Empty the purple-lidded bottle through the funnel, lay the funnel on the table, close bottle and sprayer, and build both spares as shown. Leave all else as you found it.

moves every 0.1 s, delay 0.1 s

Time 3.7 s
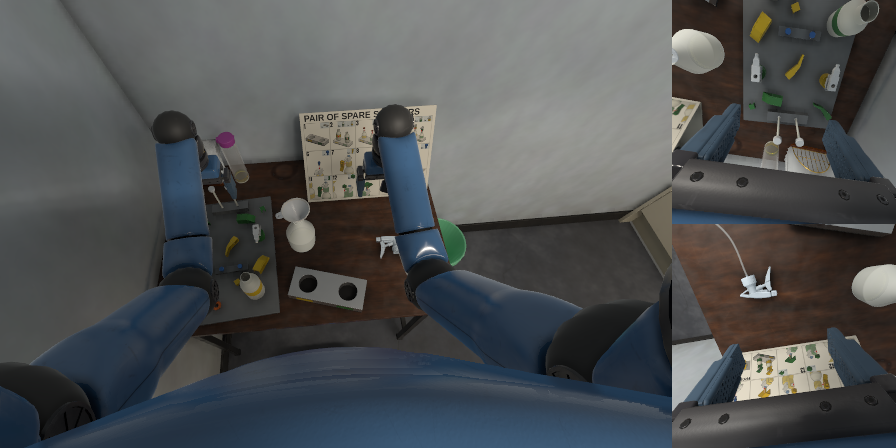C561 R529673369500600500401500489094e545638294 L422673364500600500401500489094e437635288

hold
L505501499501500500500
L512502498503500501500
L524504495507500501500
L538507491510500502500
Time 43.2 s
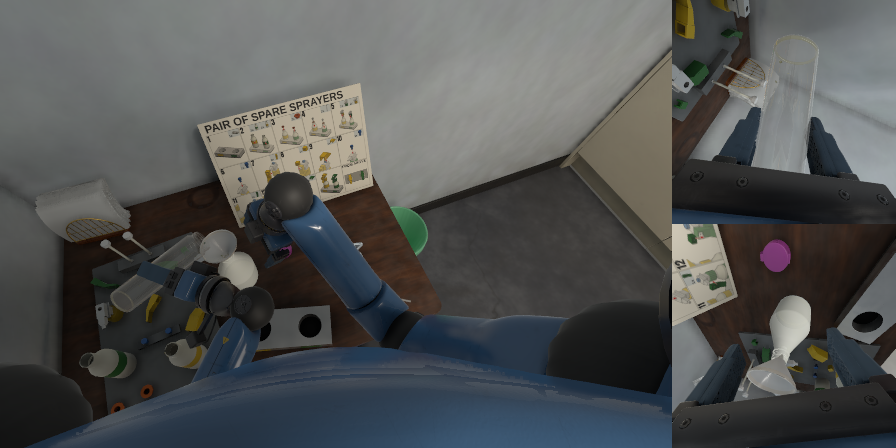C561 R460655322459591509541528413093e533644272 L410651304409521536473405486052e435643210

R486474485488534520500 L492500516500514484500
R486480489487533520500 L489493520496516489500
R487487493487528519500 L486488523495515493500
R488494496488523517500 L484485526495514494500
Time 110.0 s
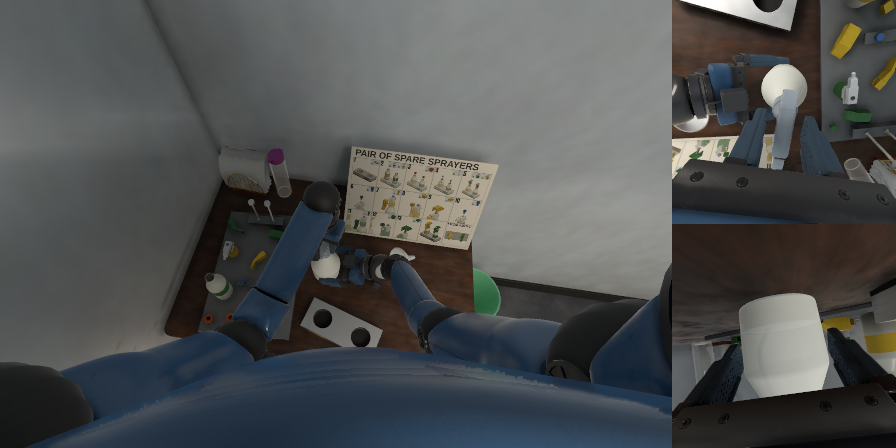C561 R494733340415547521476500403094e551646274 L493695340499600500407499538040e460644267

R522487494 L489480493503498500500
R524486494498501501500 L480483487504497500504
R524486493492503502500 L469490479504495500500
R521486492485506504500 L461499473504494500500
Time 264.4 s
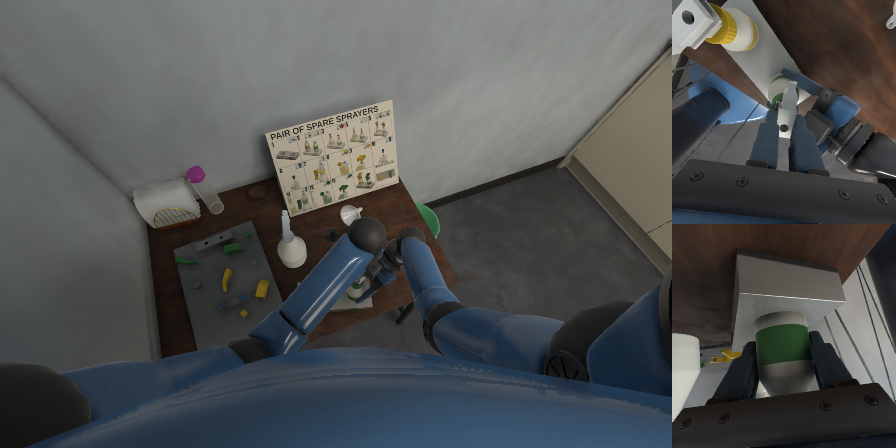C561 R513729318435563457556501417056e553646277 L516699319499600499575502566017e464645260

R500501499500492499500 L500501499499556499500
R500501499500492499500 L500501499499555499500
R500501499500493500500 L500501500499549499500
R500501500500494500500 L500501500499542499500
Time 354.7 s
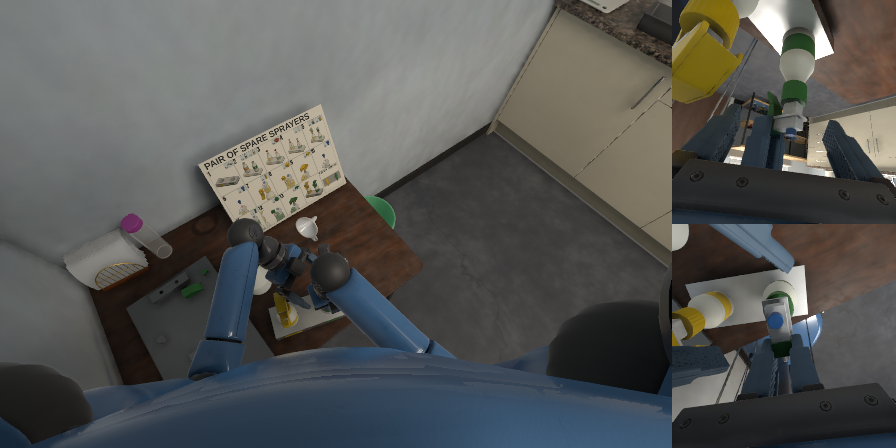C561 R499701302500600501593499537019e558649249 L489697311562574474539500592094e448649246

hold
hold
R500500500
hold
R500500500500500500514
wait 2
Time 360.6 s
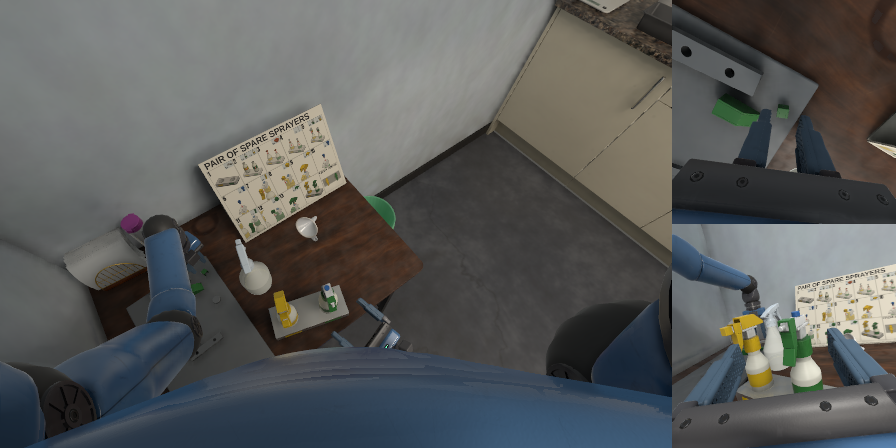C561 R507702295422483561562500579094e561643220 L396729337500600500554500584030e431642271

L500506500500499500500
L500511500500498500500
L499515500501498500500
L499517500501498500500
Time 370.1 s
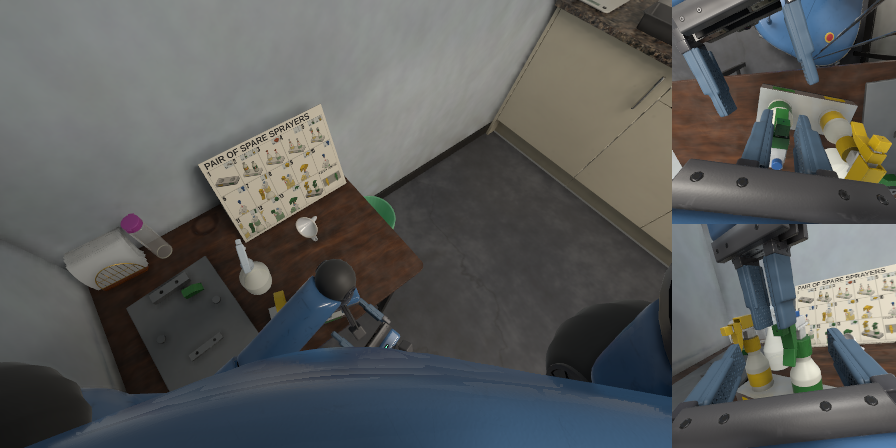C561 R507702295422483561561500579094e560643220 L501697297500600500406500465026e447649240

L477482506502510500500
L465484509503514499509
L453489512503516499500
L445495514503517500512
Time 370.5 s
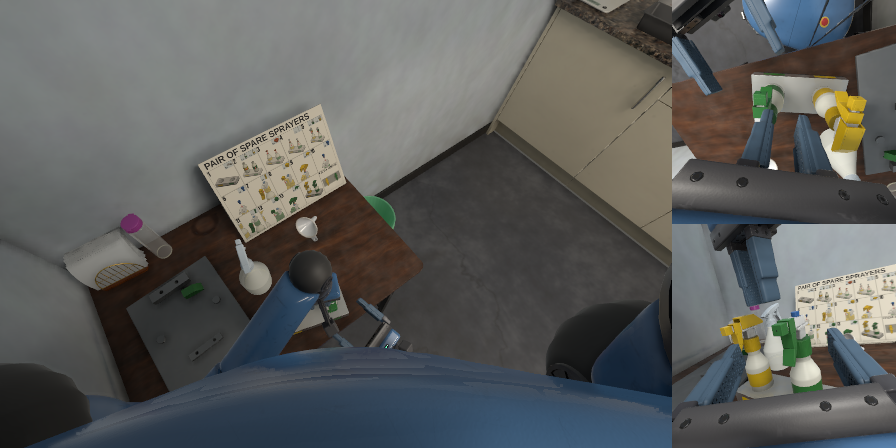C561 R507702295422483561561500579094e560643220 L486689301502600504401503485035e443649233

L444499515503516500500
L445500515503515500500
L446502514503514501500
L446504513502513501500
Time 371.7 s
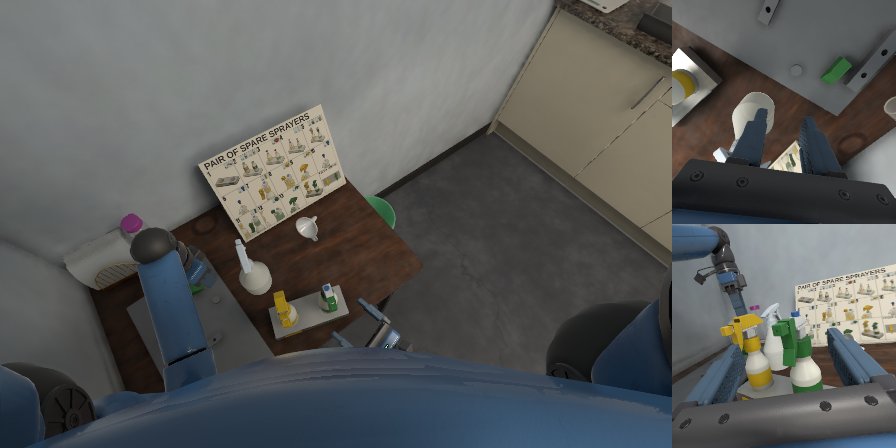C561 R507702295422483561561500579094e560643220 L414699317505600506415501552038e447649241

L452538508498520504500
L460543506497520503500
L471543505498517503500
L481539503499514503500
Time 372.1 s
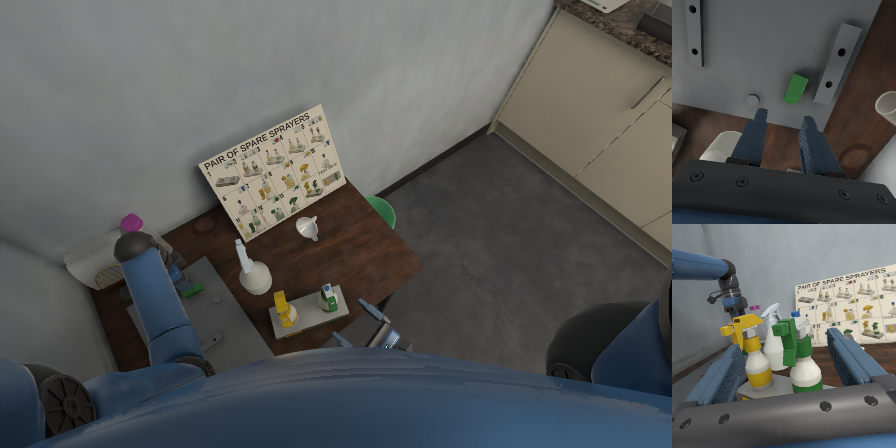C561 R507702295422483561561500579094e561643220 L394716320502600501434501575038e439648253

L490530501499509502500
L496519501500505501500
L499509501500503501500
hold
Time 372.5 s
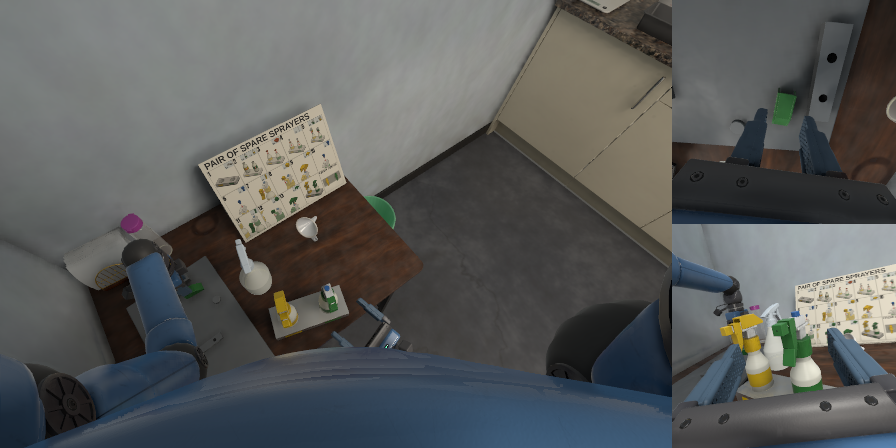C561 R507702295422483561561500579094e561643220 L390728320500600500443500582038e435646258

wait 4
L500500500
hold
L500500500
hold
hold
L500503500
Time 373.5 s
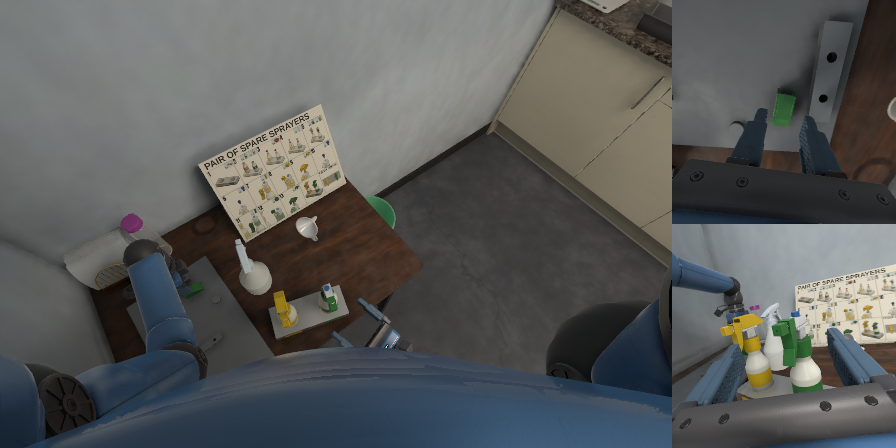C561 R507702295422483561561500579094e560643220 L390728320500600500444500583038e435646258

L500506500
L500511500
L500515500501501500500
L500518499
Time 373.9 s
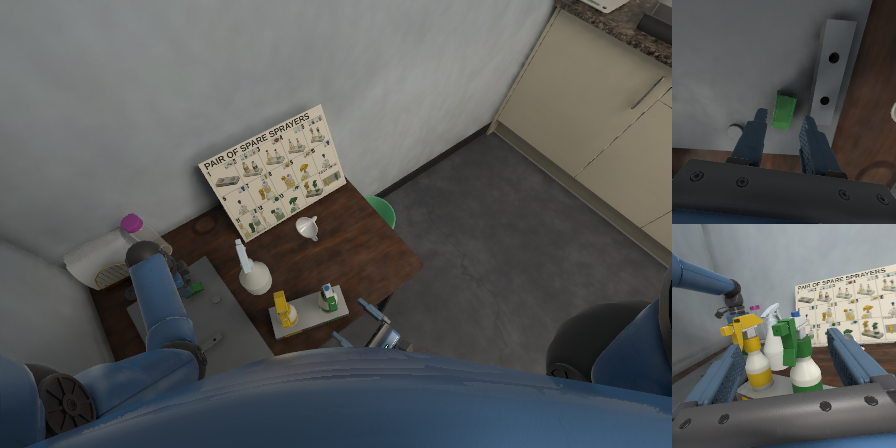C561 R507702295422483561561500579094e560643220 L390731320500600500444500583038e434646259

L500518499
L501514500
L500510500
L500507500
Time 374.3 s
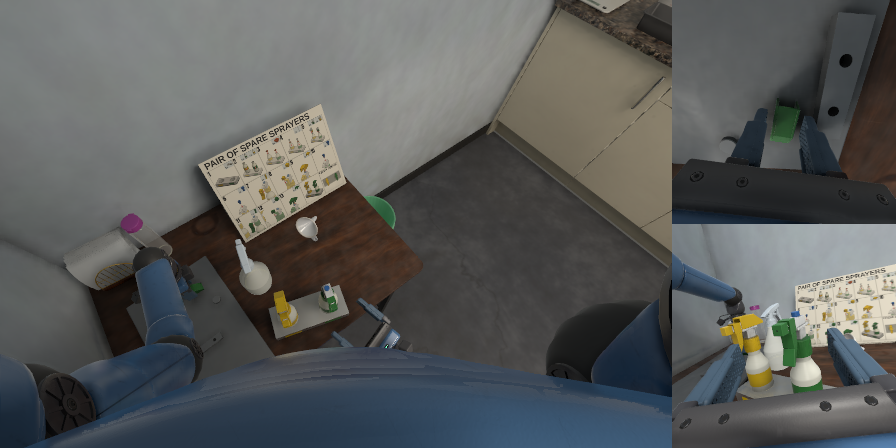C561 R507702295422483561561500579094e561643220 L390738320500600500445500583038e432645261

L500504500
hold
hold
L500500500500500500480
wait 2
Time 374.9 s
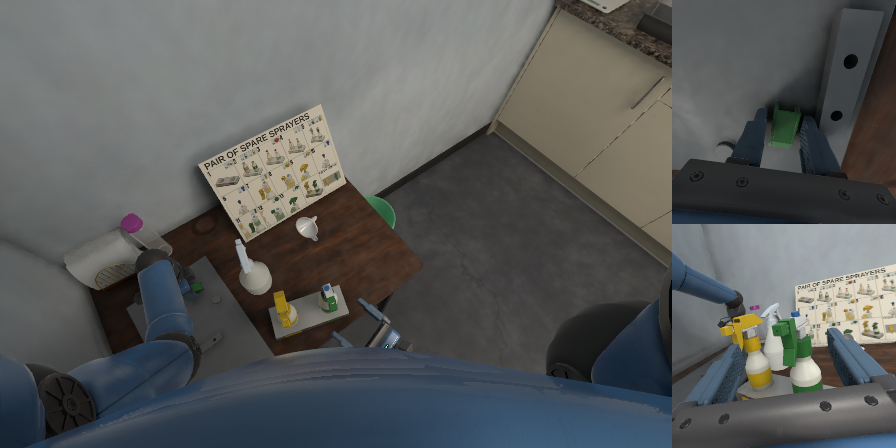C561 R507702295422483561561500579094e560643220 L390741320500600500445500583038e431645262

hold
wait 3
L500499500500500500490
hold
hold
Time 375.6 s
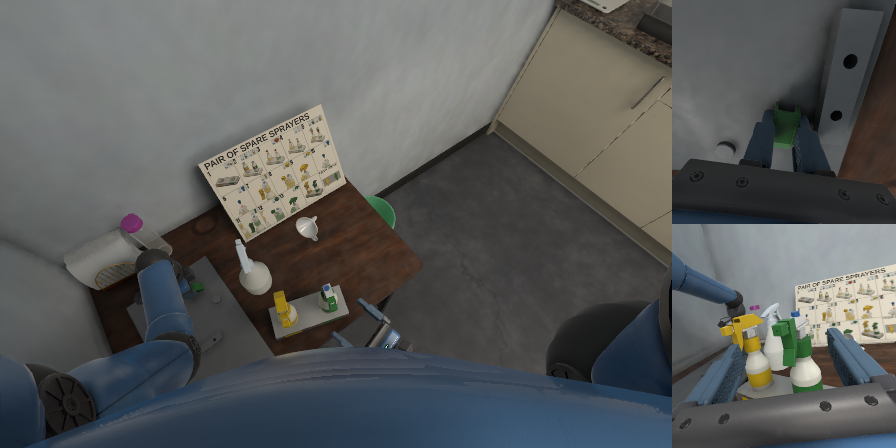C561 R507702295422483561561500579094e560643220 L390740320500600500445500583024e431645262

hold
L500497500
L501492499
L502484499500498500500
L503476498500496500500
L507468496500493500500
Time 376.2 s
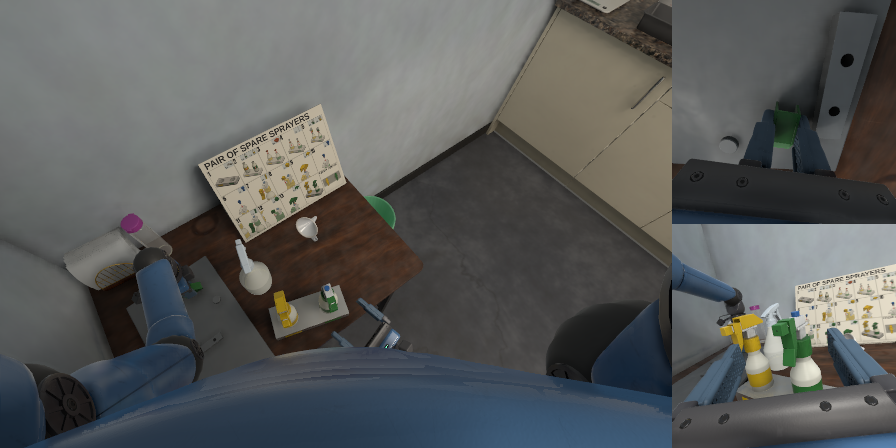C561 R507702295422483561561500579094e561643220 L391737320500600500443500583024e433646260

L513463493500491499500
L521460489500489499500
L529460486499488500500
L537461483499487500500
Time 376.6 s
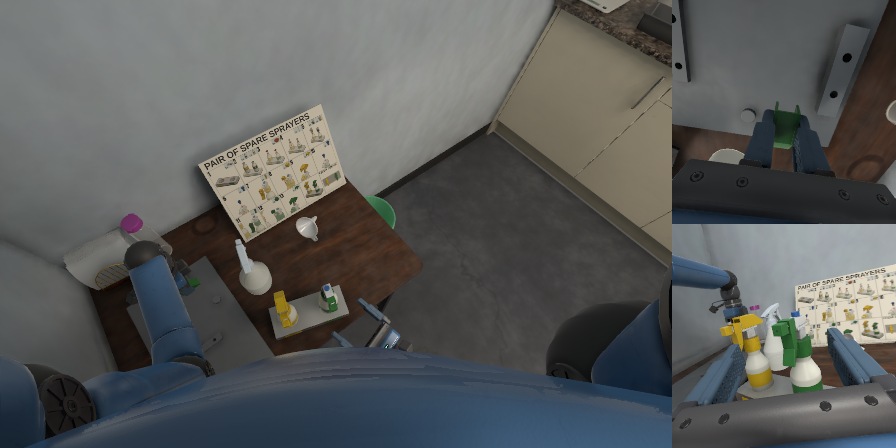C561 R507702295422483561562500579094e561643220 L398719316500600501431499573024e442649248

L543463482500487499500
L549467483500488499500
L552471484499488499500
L555474486499487499500
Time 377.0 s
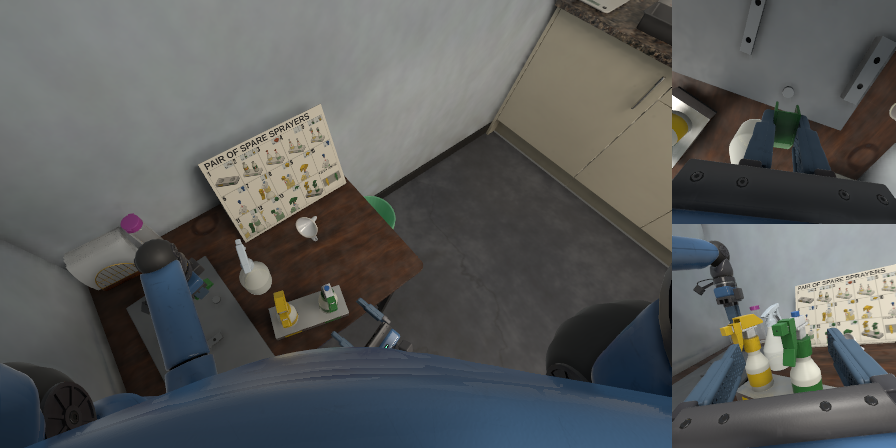C561 R507702295422483561562500579094e560643220 L414705310499600501420499561024e448649237

L556477488500486499500
L556480490500486499500
L556483492499486499500
L555486495499485499500
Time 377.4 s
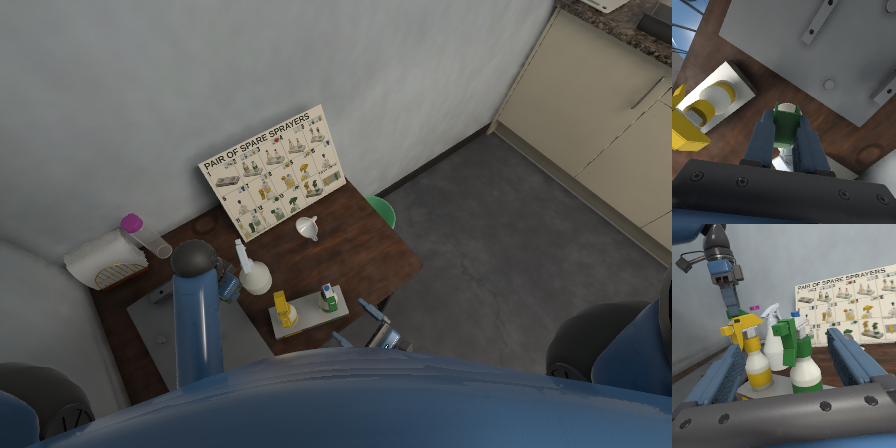C561 R507702295422483561562500579094e560643220 L438694305499600501410499543024e449648227

L555488499500484498500
L557490502500482498500
L559493504500480499500
L560496508500477499500
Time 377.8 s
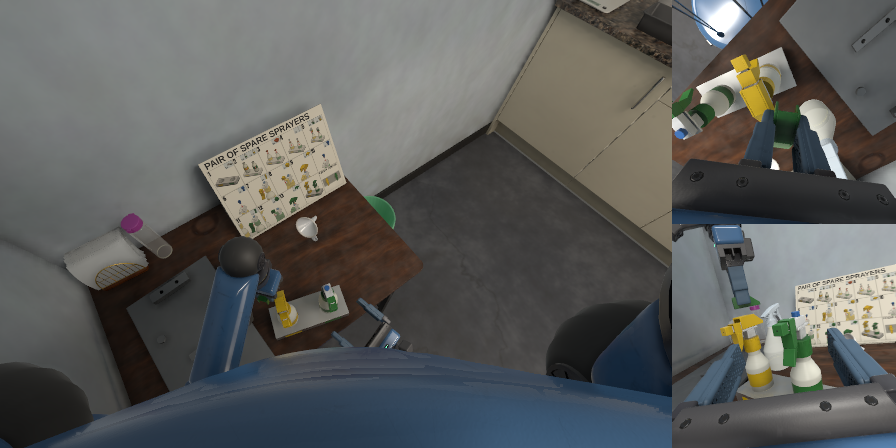C561 R507702295422483561562500579094e561643220 L463688304499600500402499520024e444648229

L560498511499474499500
L553501512499474499500
L543503511500476499500
L529504508500481499500
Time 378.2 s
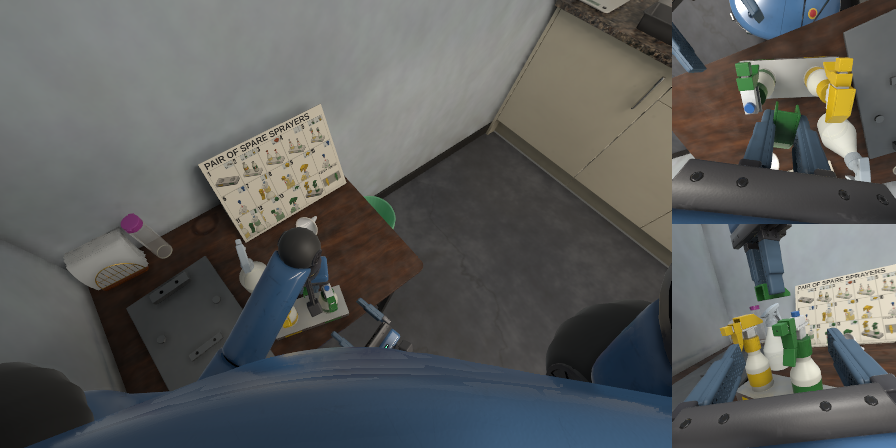C561 R507702295422483561562500579094e560643220 L489688309499600499402499479024e450649244

L516504505500487499500
L507502502500493499500
hold
hold
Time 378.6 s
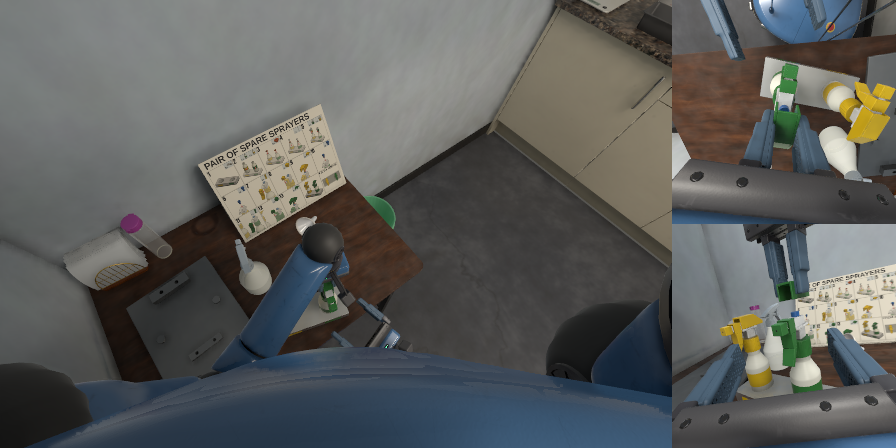C561 R507702295422483561562500579094e560643220 L495689311500600499407500463024e452649247

L500500501
hold
L500501500
L500502499
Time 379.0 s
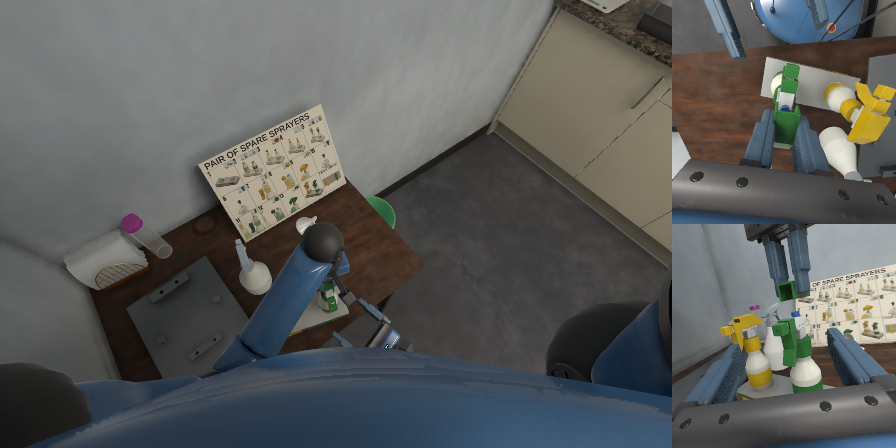C561 R507702295422483561561500579094e560643220 L496689311500600499407500463024e452649247

L500503499501500500500
L500504499
L500506499501500501500
L500508499
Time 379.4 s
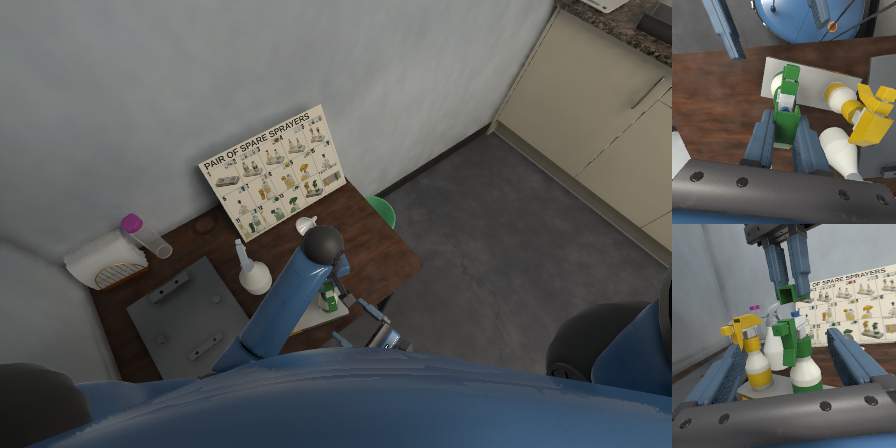C561 R507702295422483561561500579094e560643220 L496690311500600500407500463024e451649246

L500509499
L500509499
L500509500
L500510500
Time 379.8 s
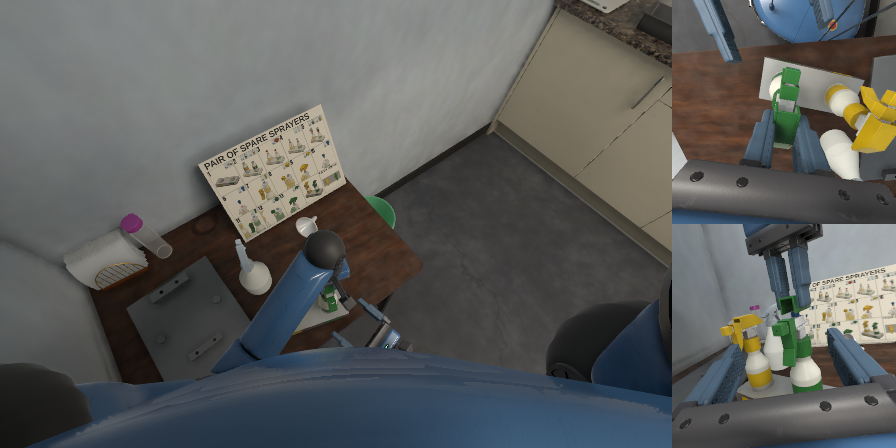C561 R507702295422483561561500579094e560643220 L496694310499600501407499463024e451649245

L500509500
L500508500
L500506500
L500504500
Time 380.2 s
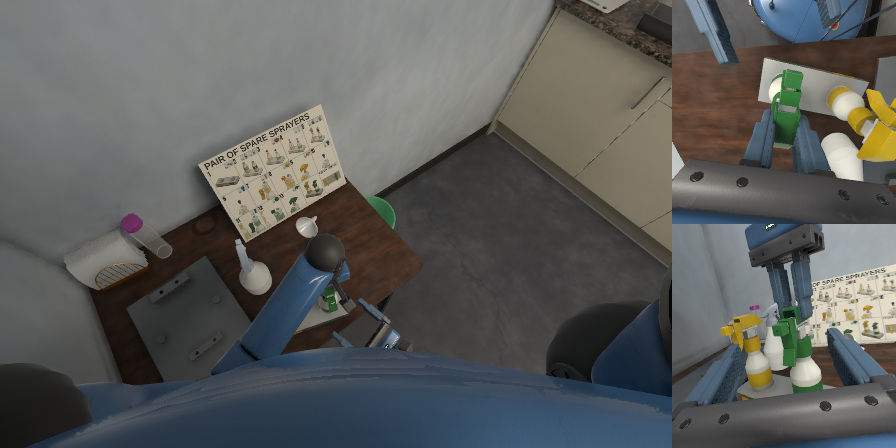C561 R507702295422483561561500579094e560643220 L496698311499600501407500463024e451649245

hold
hold
L500501500
L500500500
L500499500
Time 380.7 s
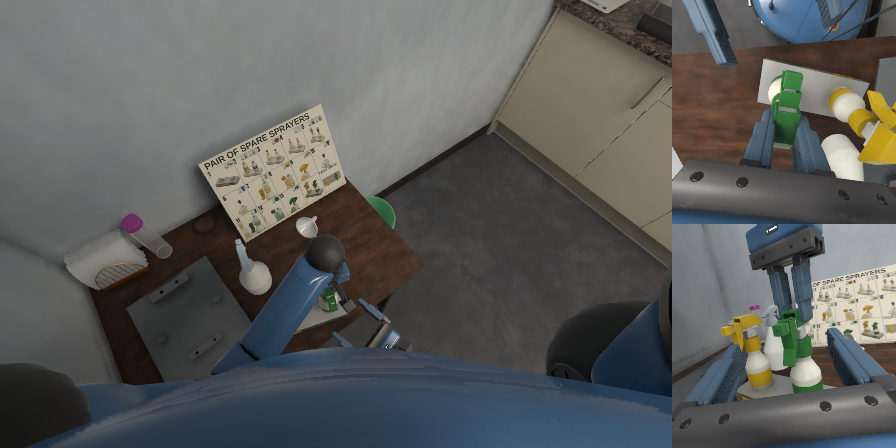C561 R507702295422483561561500579094e560643220 L496699310499600501407500463024e451649245

L500498500
hold
hold
hold
hold
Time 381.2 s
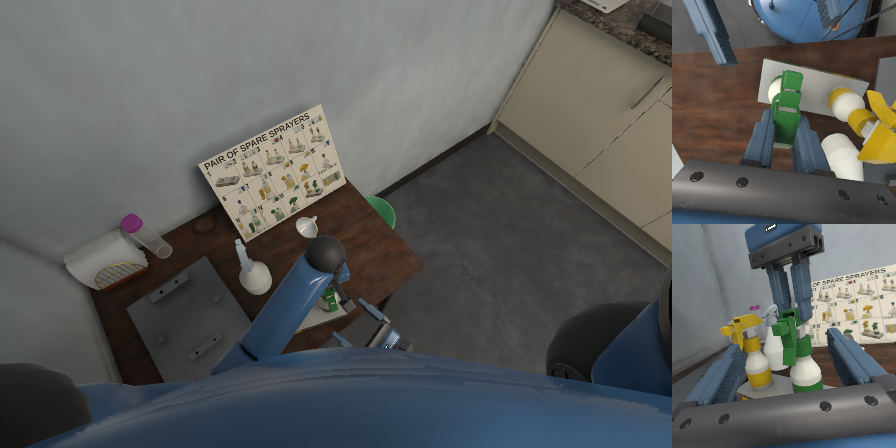C561 R507702295422483561561500579094e560643220 L496698310499600501407500463024e450649245

hold
L500500501
hold
L500500500
L500500500500500500514
L500500500500500500511
L500500500
hold
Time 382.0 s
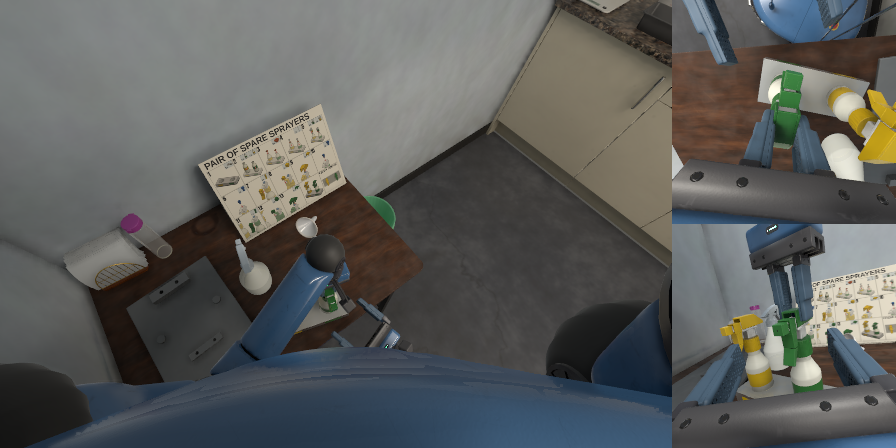C561 R507702295422483561561500579094e560643220 L496699311499600501407500463025e451649245

hold
hold
hold
L500497500
L500493500500500500503
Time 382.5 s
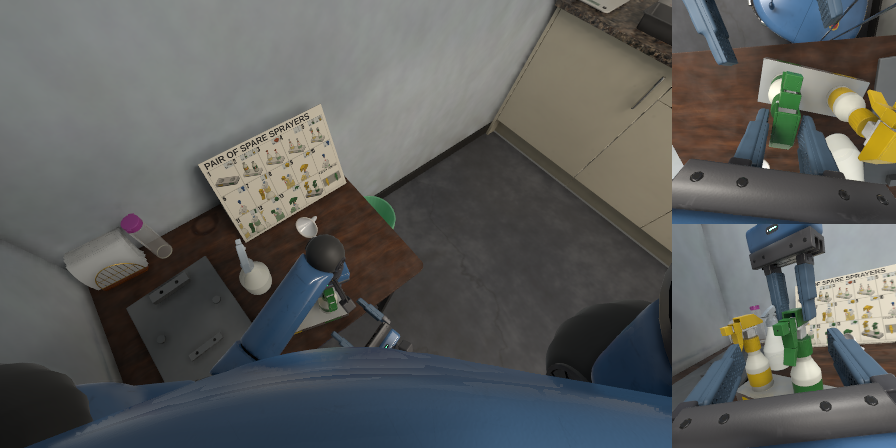C561 R507702295422483561561500579094e560643220 L496699311499600501407500463035e451649245

L500487501
L500483503502500501523
L501479509505500502500
L501477514508500503540
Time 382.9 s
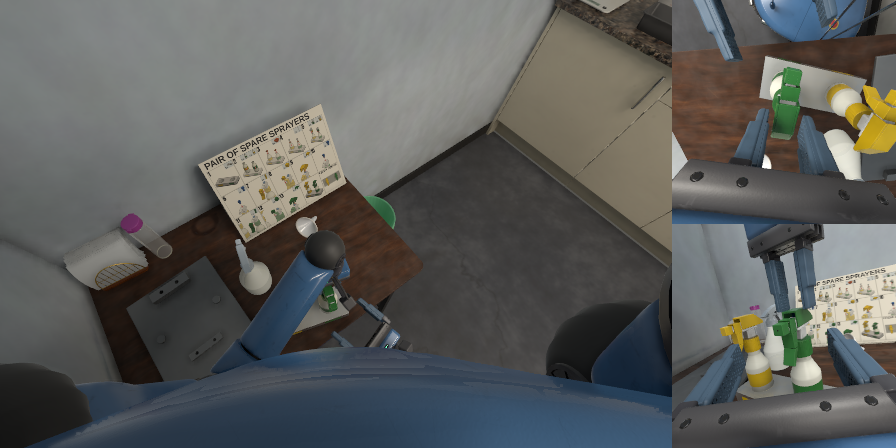C561 R507702295422483561561500579094e560643220 L496694311499600502407500463035e451649246

L501478519511500504539
L502481521512500505535
L502487517510500504500
L501492511507500503500
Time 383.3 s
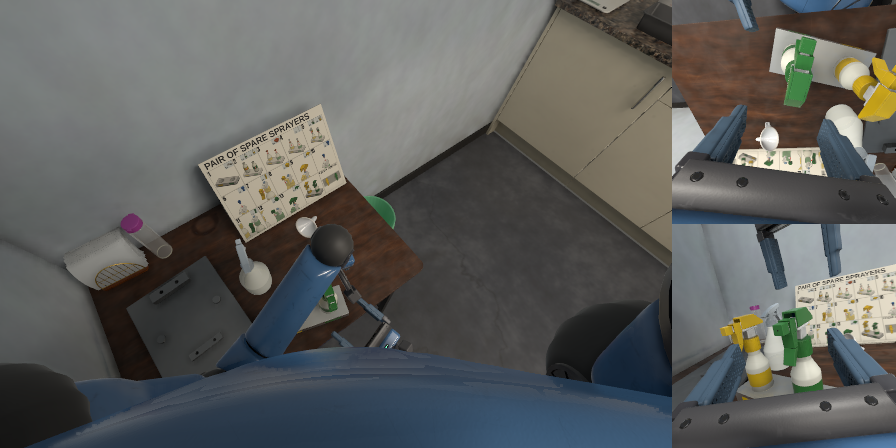C561 R507702295422483561561500579094e560643220 L496684319493598517407500463088e453649248

L500496506
L500499502501500500500
hold
hold
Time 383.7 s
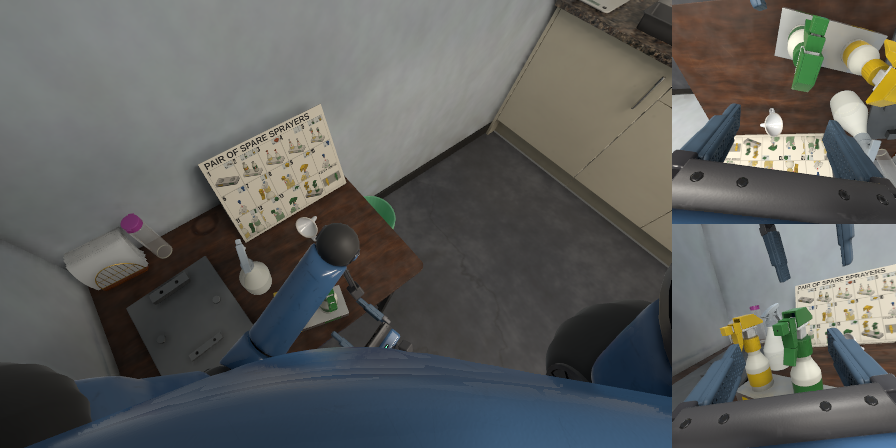C561 R507702295422483561561500579094e560643220 L496682322490597523407500463094e454648249

R500495498
R500490496
R500484493
R501478492
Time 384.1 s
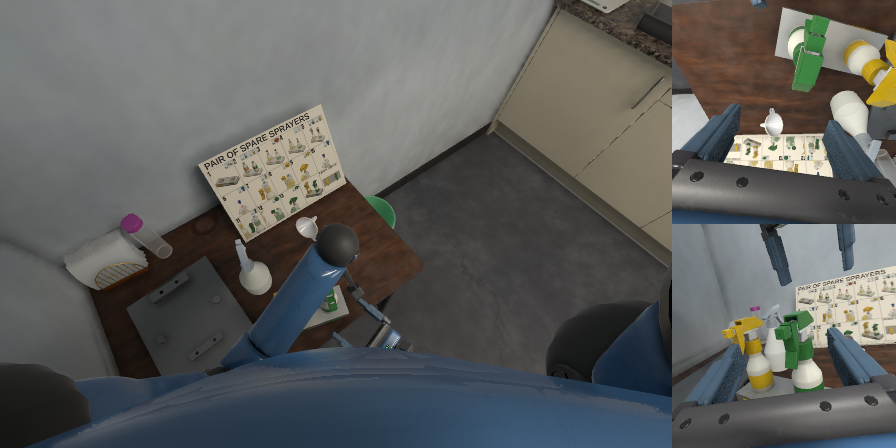C561 R507700294422483561561500579094e562642218 L496682322491597523407500463094e454648249

R501477491
R501479492e520489485
R501486494e520493493
R501493497e514496498
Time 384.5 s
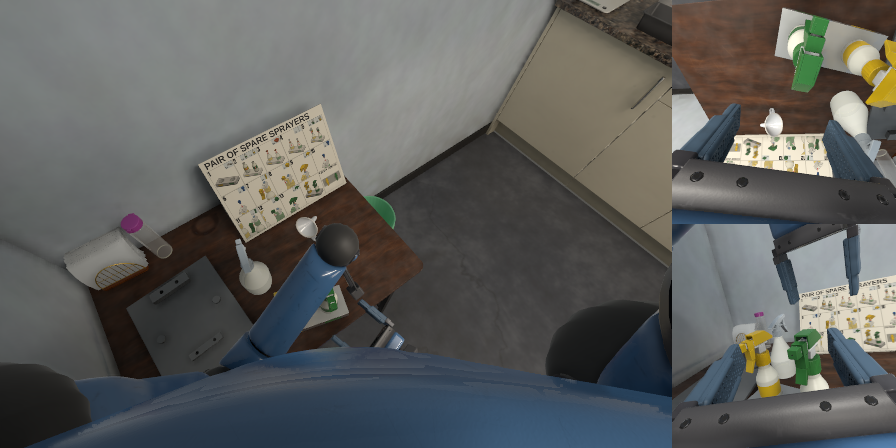C561 R508691291422483560561500579094e569637210 L496682322491597523407500463094e454648249

R500497499e507499500
hold
L500499500
hold
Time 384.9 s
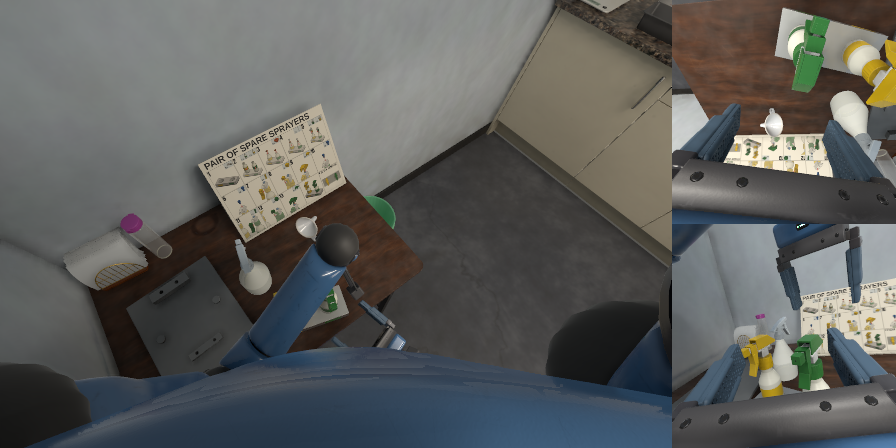C561 R508689290422483560561500579094e573636209 L496682322490597523407500463094e454648249

hold
hold
hold
hold
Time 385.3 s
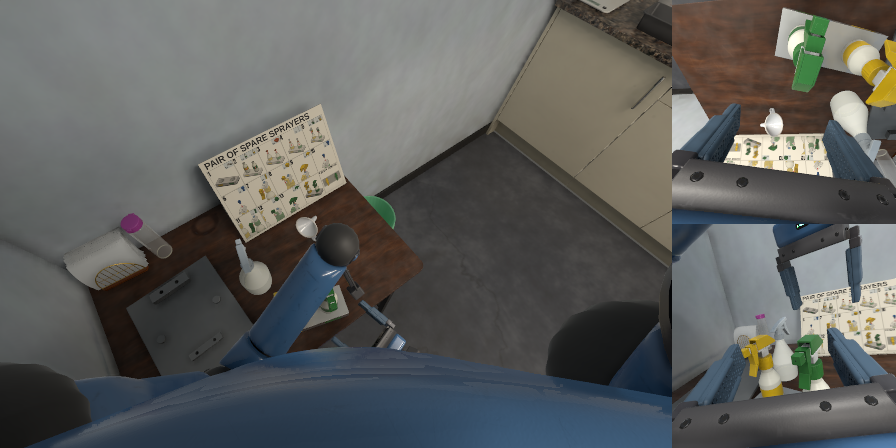C561 R508689290422483560561500579094e573636209 L496682322491597523407500463094e454648249

hold
hold
hold
hold
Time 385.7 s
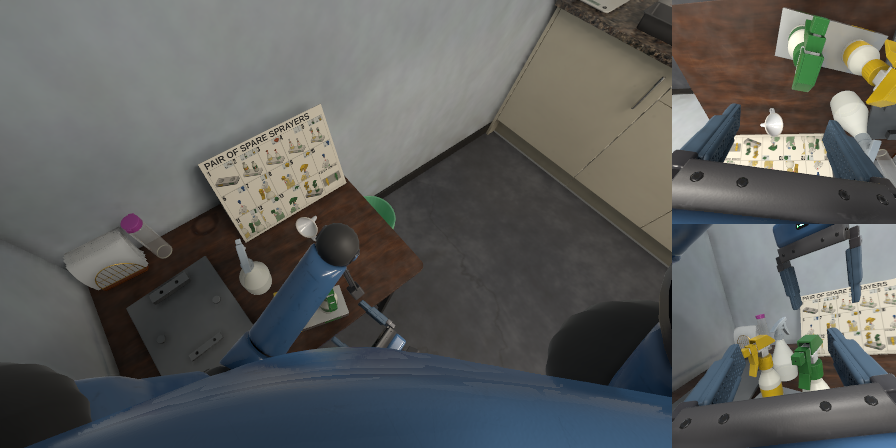C561 R508689290422483560561500579094e573636209 L496682322491597523407500463094e454648249

done
